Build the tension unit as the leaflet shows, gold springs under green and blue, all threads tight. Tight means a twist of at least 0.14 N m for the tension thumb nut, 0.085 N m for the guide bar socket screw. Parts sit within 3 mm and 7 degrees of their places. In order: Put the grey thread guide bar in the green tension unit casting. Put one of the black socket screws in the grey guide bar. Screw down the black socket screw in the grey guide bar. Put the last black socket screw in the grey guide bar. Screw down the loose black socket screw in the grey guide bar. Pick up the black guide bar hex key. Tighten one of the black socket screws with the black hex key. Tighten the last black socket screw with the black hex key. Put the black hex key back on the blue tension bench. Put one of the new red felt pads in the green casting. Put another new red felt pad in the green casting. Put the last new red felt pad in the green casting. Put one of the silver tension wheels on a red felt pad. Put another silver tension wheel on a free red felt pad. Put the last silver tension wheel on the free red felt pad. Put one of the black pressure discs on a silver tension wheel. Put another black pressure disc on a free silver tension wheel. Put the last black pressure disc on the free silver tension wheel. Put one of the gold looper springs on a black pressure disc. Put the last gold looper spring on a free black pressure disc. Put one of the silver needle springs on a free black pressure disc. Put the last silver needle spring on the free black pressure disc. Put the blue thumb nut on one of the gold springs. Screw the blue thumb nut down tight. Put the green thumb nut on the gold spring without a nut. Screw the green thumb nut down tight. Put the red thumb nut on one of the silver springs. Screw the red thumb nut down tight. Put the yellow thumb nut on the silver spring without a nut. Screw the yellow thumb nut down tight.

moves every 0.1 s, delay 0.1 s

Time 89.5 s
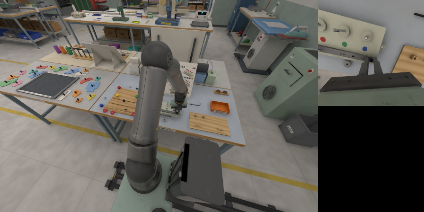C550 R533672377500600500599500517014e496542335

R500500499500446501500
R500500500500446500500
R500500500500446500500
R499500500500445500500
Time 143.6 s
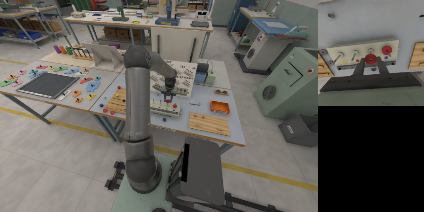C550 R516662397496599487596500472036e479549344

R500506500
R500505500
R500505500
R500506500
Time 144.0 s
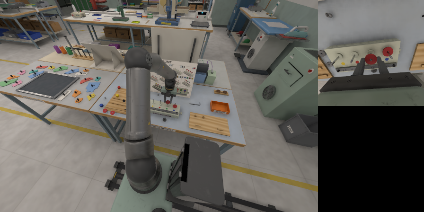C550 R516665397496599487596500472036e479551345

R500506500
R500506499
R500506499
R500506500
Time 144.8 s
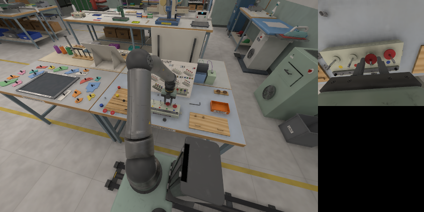C550 R516670397496599487596500472036e480553347

R500506500
R500506500
R500506500500500500514
R500503500500500500508
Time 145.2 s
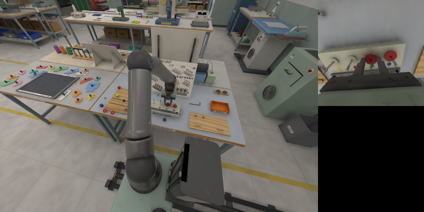C550 R516673397496599487596500472036e480554349

R500501500
hold
hold
hold
R500488501
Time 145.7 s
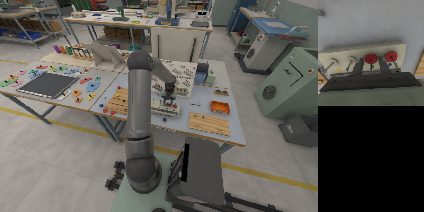C550 R516673397496599487596500472044e480555349

R500477502
R496475498501500500500
R489480492502500500500
R477486481503500499500
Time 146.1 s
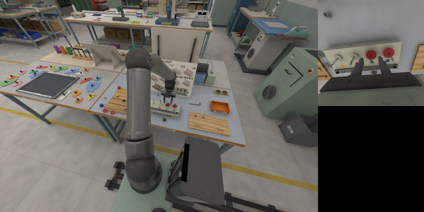C550 R516666397496599487596500472044e479551345

R466492473503500499500
R457497474503499499500
R453500480504500499507
R449501487505500499500
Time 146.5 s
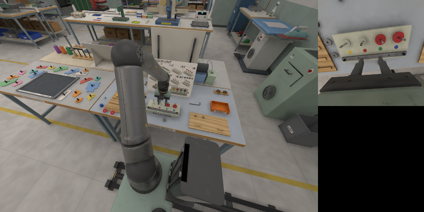C550 R502661387498600492596500473044e472541334

R448502491505499499500
R448503494505499498500
R448504496506500498500
R447504498506500499500
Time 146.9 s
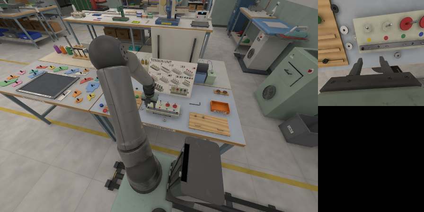C550 R482662383500600499596500473051e462536325

R448504499506499499500
R448504499507499498500
R447503499507500498500
R447503499507500499500
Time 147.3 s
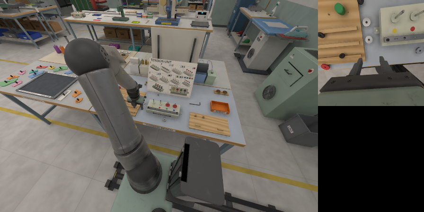C550 R456664383503599510597500474051e450536319

R447504499506499499500
R448504498506499499500
R448504498506499499500
R447504499505500499500
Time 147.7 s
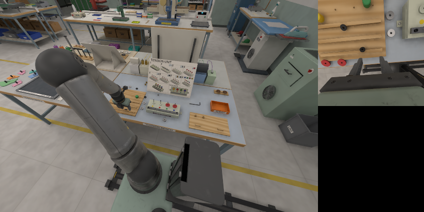C550 R433666382505598520597500474051e436539312

R448506499504500499500
R452508499504499499500
R458509499504499499500
R471510501503500499500
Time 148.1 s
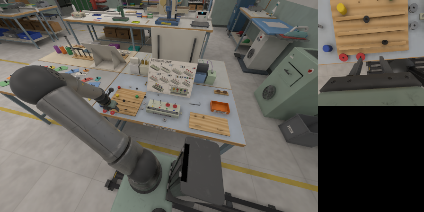C550 R413668382507596526597500475051e421547305

R484510502502500500500
R494506502502500500500
R498502500
hold
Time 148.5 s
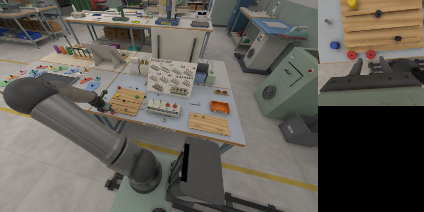C550 R402672382508595530597500475051e414552303

hold
R501511504498501501500
R502522507
R503524509499501500500
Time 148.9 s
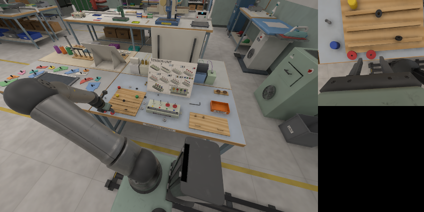C550 R402674383507595529597500475051e414553305

R501519506
R501511503
hold
hold
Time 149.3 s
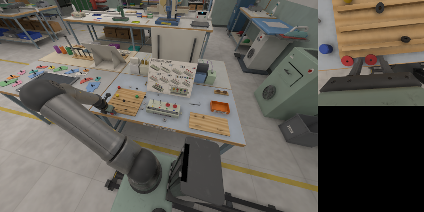C550 R403682385508596528596500474051e412559310

R500500500500500500493
hold
R500500500500500500496
hold
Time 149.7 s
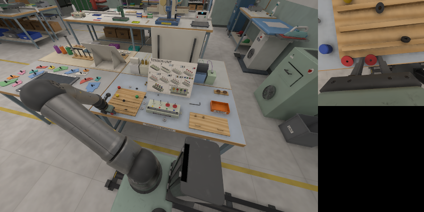C550 R403682386508596528596500474044e412559310

R500500500500500500493
hold
hold
hold
R503490500499500500493
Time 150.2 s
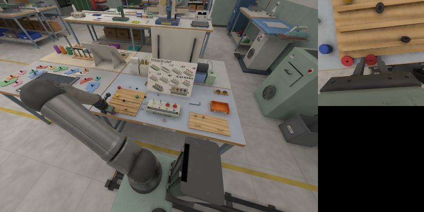C550 R403682386508596528596500474036e412559310

R508480501
R523476504498500501493
R537478507497500501500
R546482509497500501500
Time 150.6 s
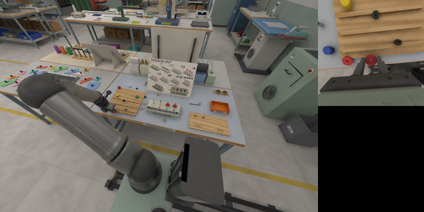C550 R407675386507596527597500474036e417553310

R548486508497500500500
R549488509496500500500
R550490509496500501500
R551491508495500501500
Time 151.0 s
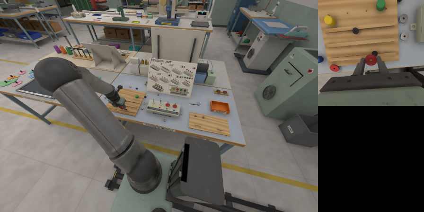C550 R428668390506597522597500474036e431544316

R551491508495500501500
R550491509495500501500
R550492509495500501500
R550491509495500501500
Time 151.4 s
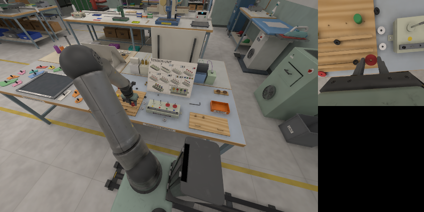C550 R451664393504599515597500474036e446540323

R550491509495500501500
R551492508495501501500
R551492509496501501500
R551493509496500501500
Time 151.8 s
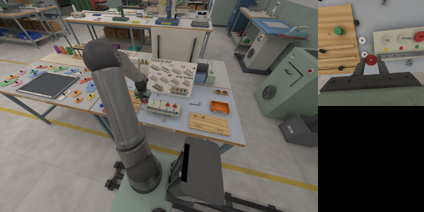C550 R473661397502600507596500474036e458539329

R550495509497500501500
R546498508497500500500e518508514
R540501507497500500500e515510514
R526507504e511509513
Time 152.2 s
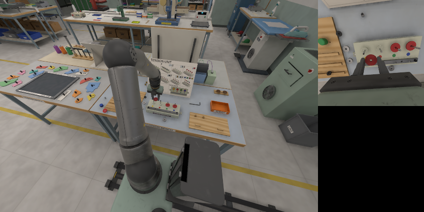C550 R494658401501600502596500474036e469541335

R514510502499500500500e507507510
R504507501e503505506
Re500502502
hold
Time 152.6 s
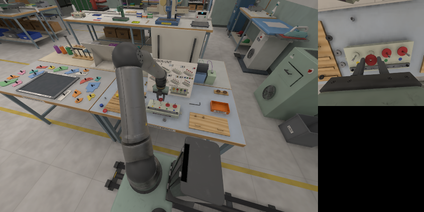C550 R502662402501600500597499474036e472545339

hold
R500501500500500501500
R500502499
R500503499
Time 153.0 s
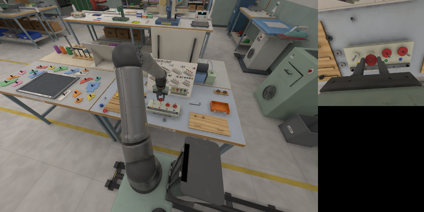C550 R502662402500600500597500474036e472545339

R500504499
R500505500
R500505500
R500506500
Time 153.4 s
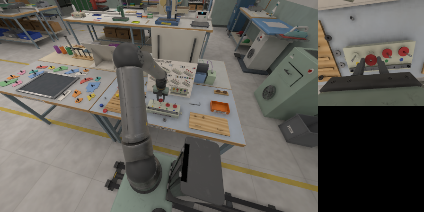C550 R502663401500600500596500474036e473545340

R500506500
R500505500
R500505500
R500506500
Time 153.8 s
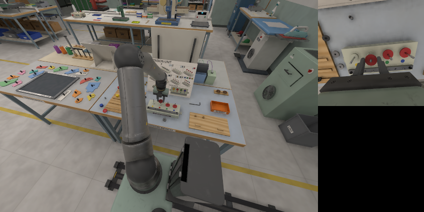C550 R502666401500600500596500474036e473547341

R500506500
R500506500
R500506500
R500505500
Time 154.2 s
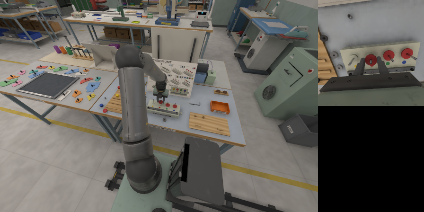C550 R502668401500600500597500474036e473548342

R500505500
R500506500
R500506500
R500505500
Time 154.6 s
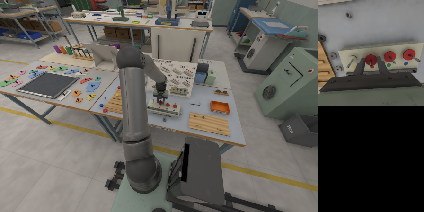C550 R502671401500600500597500474036e473549343

R500505500
R500506500500500500515
R500504500500500500508
hold
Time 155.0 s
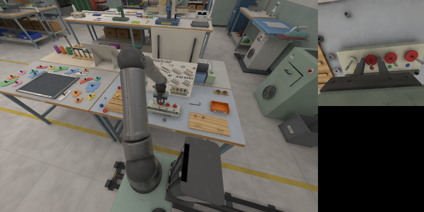C550 R502673401500600500596500474044e474550345

hold
hold
hold
R500488500
R499476499
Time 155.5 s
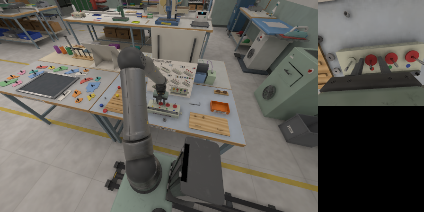C550 R502674401500600500596500474044e474550345

R495474494501500499500
R489479488502500499500
R478485476502500500500
R468491468502500500500
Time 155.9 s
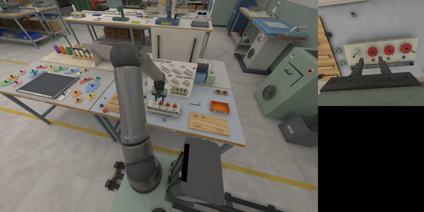C550 R498663398501600502596500474044e471543338

R458497471503499499500
R452501479503499499507
R448502487503500499500
R447502492504500499500
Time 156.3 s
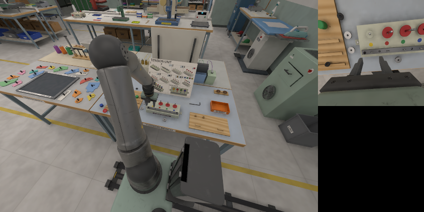C550 R479662387502600507597500475051e464536326

R446503496505500499500
R446504498505500499500
R446504500505499499500
R446504500505499499500
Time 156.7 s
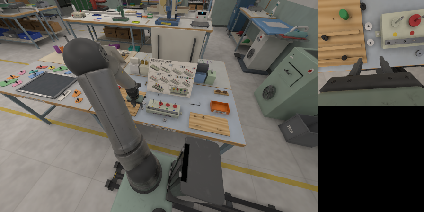C550 R455663385504599514597500475051e451535319

R446503500506500499500
R446503500506500499500
R446504501506499499500
R446504501505499499500
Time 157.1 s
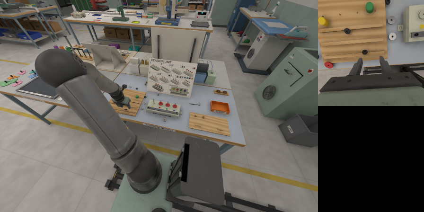C550 R432665385505597522597500475051e437539313

R446504500505500499500
R446504500505500499500
R445504500504500499500
R447505501504500499500
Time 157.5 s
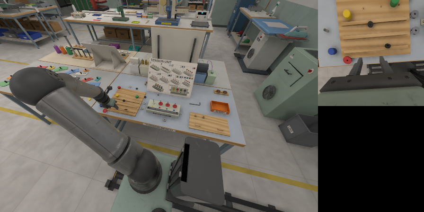C550 R408666386507595529597500476051e421547306

R450508501503499499500
R456509501503499500500
R469510502503500500500
R483510502502500500500
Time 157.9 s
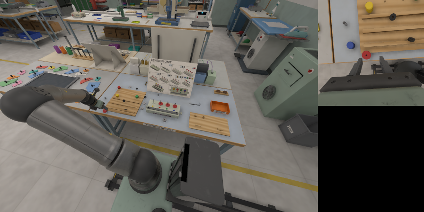C550 R389669386508594533597500476051e409557301

R493507502
hold
hold
hold
R501511504
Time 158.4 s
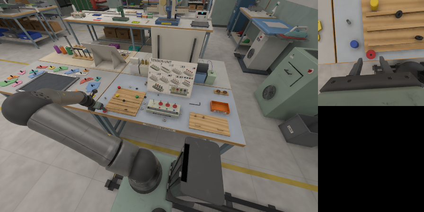C550 R384672387508593535597500476051e406561300

R502522508499500500500
R502524509
R502518507499500500500
R501510504
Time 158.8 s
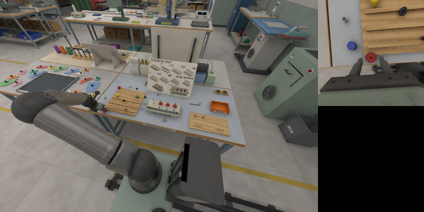C550 R385679390509594534597500476051e404566305

hold
hold
R500501499500500500493
R500501500
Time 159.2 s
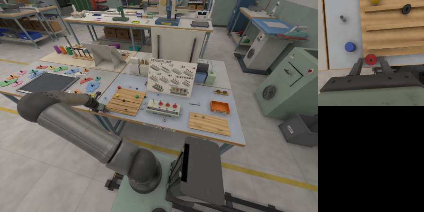C550 R385682391508594533597500476051e404568307

R500500500500500500496
hold
R500500500500500500493
hold
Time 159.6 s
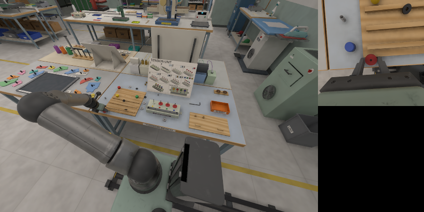C550 R385682391508594533597500476039e404568307

R500500500500500500494
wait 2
R503490500
R509480501499500501500
R524476504498500501500
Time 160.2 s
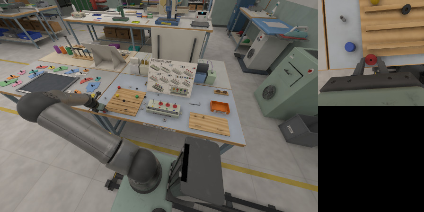C550 R386681391509594534597500476036e405567306

R539478507497500500500
R547481508496500501500
R550485508496500501500
R551489508495500501500
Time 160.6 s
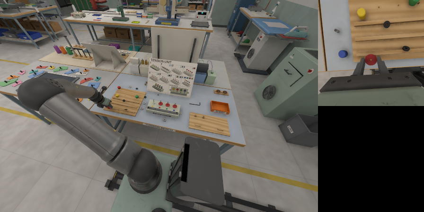C550 R401671393507595530597500476036e415555310

R551491507495500501500
R552491508494500501500e530486517
R551491508494500501500e530489516
R551492508494501501500e532490517
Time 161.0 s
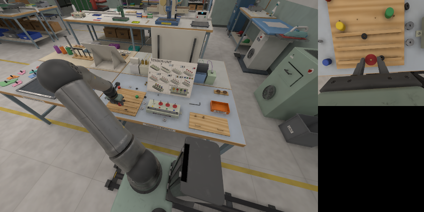C550 R423666396505597523597500477036e429547318

R552492508494501501500e532491517
R552491507494500501500e531493516
R551491507494500501500
R552492508494500501500
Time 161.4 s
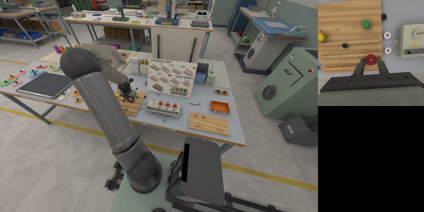C550 R446662399503599514597500476036e444542325

R552492509494500501500
R551493508495500501500
R551495508496500501500
R548498508497500501500
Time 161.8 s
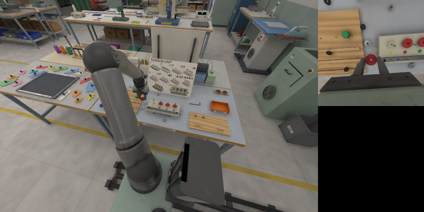C550 R469659403501600505597500476036e456542331

R542501506497500501500
R527506504498500500500
R514510502
R505508501499500500500
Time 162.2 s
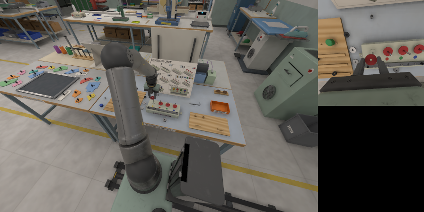C550 R486659405500600501597500476036e464544337

hold
hold
hold
hold
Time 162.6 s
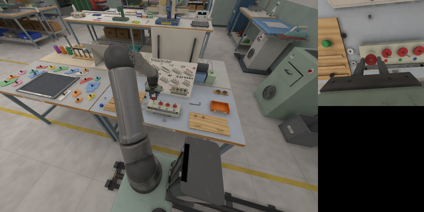C550 R488661405500600500597500476036e465546339

R500501500
R500502500
R500504500
R500505500
R500506500
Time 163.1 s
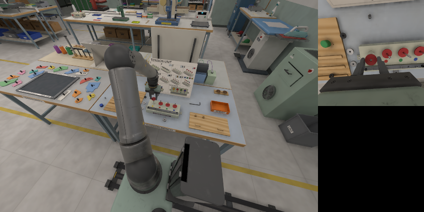C550 R488663405500600500597500476036e465546339

R500506500
R500506500
R500506500
R500506500
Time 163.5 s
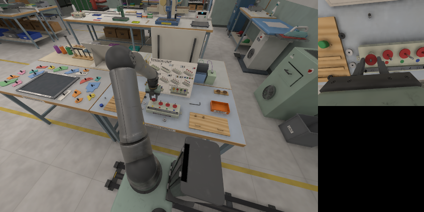C550 R488665405500600500597500476036e465547341

R500505500
R500505500
R500506500
R500506500
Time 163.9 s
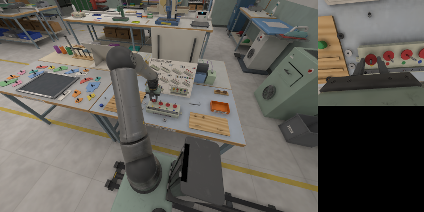C550 R488668405500600500597500476036e465548342

R500505500
R500505500
R500506500
R500506500
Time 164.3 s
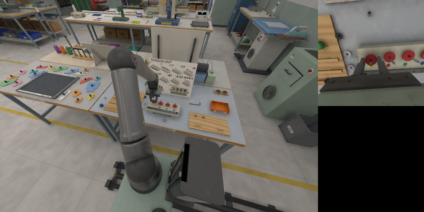C550 R488670405500600500597500476036e465550343

R500506500
R500505500
R500504500500500500514
R500502500500500500508
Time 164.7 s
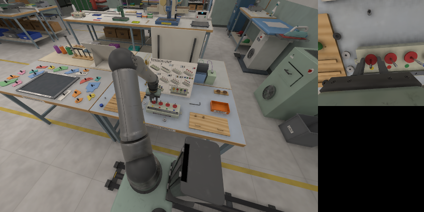C550 R488673405500600500597500476038e466551344

hold
hold
hold
hold
R500488500
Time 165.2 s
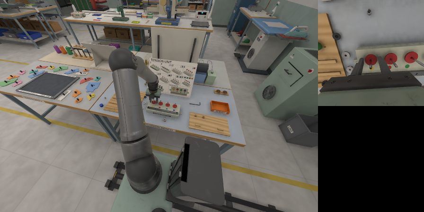C550 R488673405500600500597500476044e466551344

R500477500500499500500
R499474500500493500500
R499478501500487500500
R498482501500484500500
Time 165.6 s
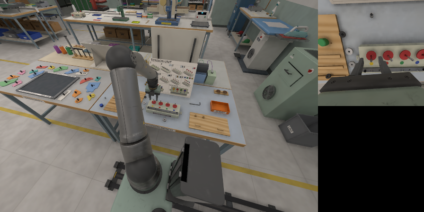C550 R487665405500600500598500481044e466547341

R496485501500483500500
R494489502500482500500
R492492503500482500500
R490496504500483500500
